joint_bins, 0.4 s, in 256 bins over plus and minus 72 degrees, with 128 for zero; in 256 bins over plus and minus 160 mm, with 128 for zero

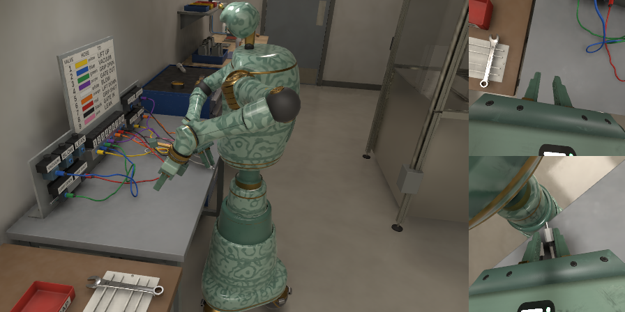R joints 58 19 -103 108 100 -77 -44, 184 8 23, -45 22 -86, 45 89 -1, 26. L joints 69 126 -94 138 81 -41 31, 256 481 204, 50 0 -87, 0 -100 0, 26. Torso joints 422. Base. Camera -82 1394 827, 10 -88 -47, -99 -14 5

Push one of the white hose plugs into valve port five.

128 128 128 128 128 128 127 0 128 128 128 128 128 128 128 59 128 128 128 128
